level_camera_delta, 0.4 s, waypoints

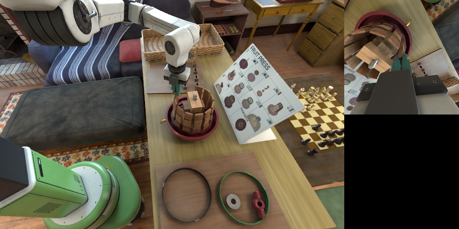R 13 503 478, 0 100 0, -93 0 37, 8. Base. Camera 705, -1 82 57, 100 1 0

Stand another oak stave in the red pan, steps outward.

R500517500500500500492 B500500500
